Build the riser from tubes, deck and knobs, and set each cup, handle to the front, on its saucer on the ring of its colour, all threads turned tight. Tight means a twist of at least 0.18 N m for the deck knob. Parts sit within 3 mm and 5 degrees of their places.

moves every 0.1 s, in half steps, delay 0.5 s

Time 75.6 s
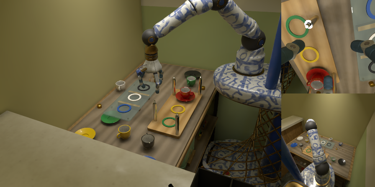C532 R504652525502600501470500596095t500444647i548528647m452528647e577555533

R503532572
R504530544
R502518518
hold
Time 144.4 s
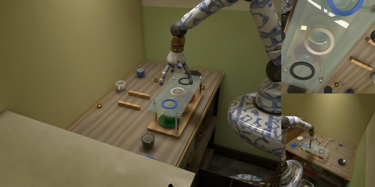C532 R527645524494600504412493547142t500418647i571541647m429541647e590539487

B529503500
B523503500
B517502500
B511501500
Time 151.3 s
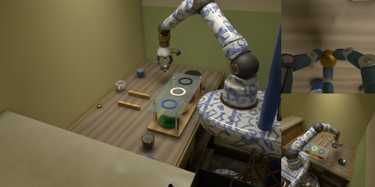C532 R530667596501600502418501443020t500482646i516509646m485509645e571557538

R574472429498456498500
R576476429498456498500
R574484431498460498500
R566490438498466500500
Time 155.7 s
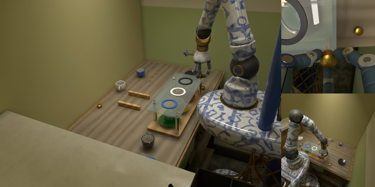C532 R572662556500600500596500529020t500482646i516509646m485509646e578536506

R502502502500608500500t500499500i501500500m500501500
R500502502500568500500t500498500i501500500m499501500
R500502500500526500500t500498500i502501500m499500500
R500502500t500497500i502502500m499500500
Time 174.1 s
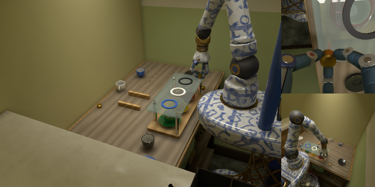C532 R572663556500600500473500596020t500482646i516509645m485509646e584536508

R500498500500618500500
R500498500500618500500
R500498500500618500500
R500498500502618500500
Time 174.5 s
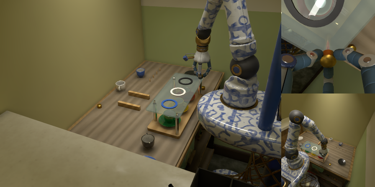C532 R572663556500600500558500581020t500482646i516509645m485509646e581536507

R500498500502620500500
R500498500500618500500t500511495i488493493m512491493
R500498502500618500500t500504498i496497498m504497498
R500498502500610500500t500499500i501500500m499500500
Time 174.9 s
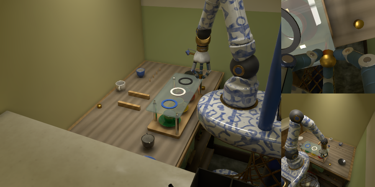C532 R572663556500600500600500506020t500482646i516509645m484509646e577536506

R500498500500568500500t500498500i501501500m499500500
R500500500500524498500t500498500i501501500m499500500
Rt500498500i501501500m498500500
R500500500500500500500t500497500i502501500m498501500
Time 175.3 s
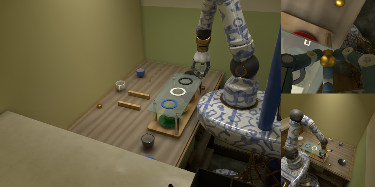C532 R571663556500600500567500426021t500482646i516509646m484509646e572537504

hold
R500500500500490500500m498501500
R500500500500450500500t500497500i503502500m497502500
R500498500500406500500t500497500i503502500m497502500
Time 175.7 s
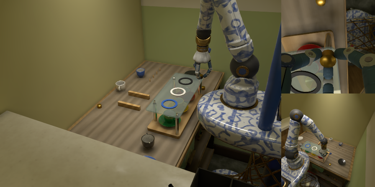C532 R571663556500600500541500409026t500479646i518510646m482510646e569538503

R502498500500384500500t500497500i503502500m497502500
R500500500500382500500
R500500500500382500500
R500498500500380500500
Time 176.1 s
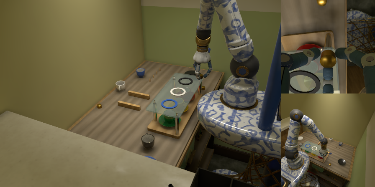C532 R571663556500600500555500416031t500476646i520511646m480512646e570538504

R500500500500380500500
R500500500500382500500
R500500500500382500500
R500498500500382500500
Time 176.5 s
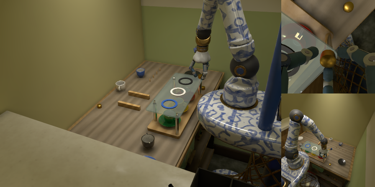C532 R572663556500600500599500489037t500473646i523513646m477513646e576536505

R500498500498382500500
R500500500498382500500
R500500500500380500500
R500500500500380500500
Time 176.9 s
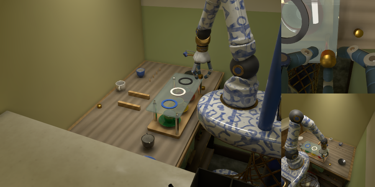C532 R572663556500600501570499571037t500473646i523513646m477513646e580536507

R500500500500382500500
R500500500500382500500
R500498500500380500500
R500498500500380500500t500502500i499499500m502499500
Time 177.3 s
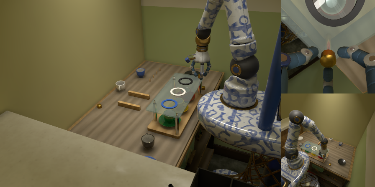C532 R572663556501600500488500599037t500473646i523513646m477513646e583536508

R500500500500382500500t500508500i494496500m507496500
R500500500500390500500t500511500i491495500m510494500
R500500500500430500500t500503499i496498499m504497499
Rt500510495i487492493m514492493
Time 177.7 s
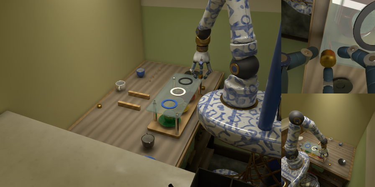C532 R572663556501600501415500552037t500473646i523513646m477513646e586535509

Rt500518490i477486485m523487485
Rt500524487i472483480m528485480
R500498500500500500500t500520489i476485484m524487484
Rt500515493i482488489m518491489
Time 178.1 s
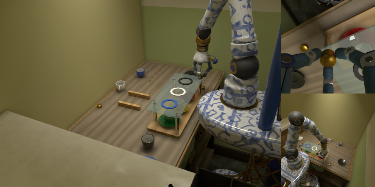C532 R572663556500600501402500481024t500480647i517510646m483510647e589535510

R500496498500526500500
R500496498500574500500
R500498498500606500500m518490489
R500498498500616502500t500517491i479486486m521488486
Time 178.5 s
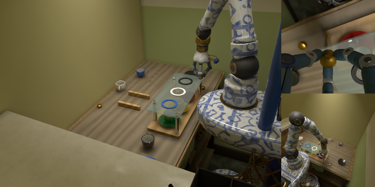C532 R572663556500600501402500480019t500482645i516510645m485508645e589536510

R500498500500618502500t500520489i476485484m523487484
R500498500500618500500t500522488i474483481m526485481
R498496500500618500500
R498496500500618502500
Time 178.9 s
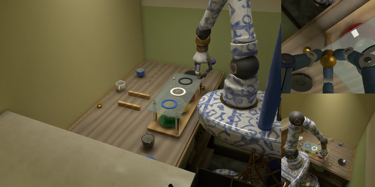C532 R572663556501600501403501526020t500482645i516509645m485509645e587535509

R498496500500618502500m526486482
R498496500500618500500
R498496500502616500500e492498494
R500496500502616500500
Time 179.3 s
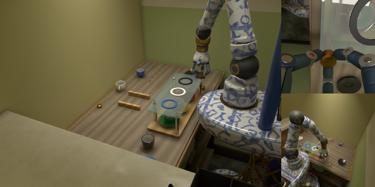C532 R572663556501600500459500591019t500482645i516509645m485508645e584536508

R500496502500616500500
R498496502500618500500
R500496502502604500500
R500496502502578500500
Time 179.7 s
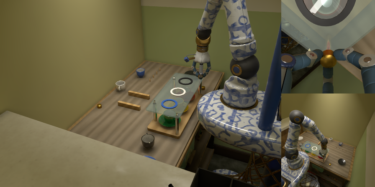C532 R572663556500600500545500589019t500482645i516509645m485508645e581536508

R500496502500560500500
R500496502500552500500
R500496502500552498500m524483482
R500496502500552498500i472487481
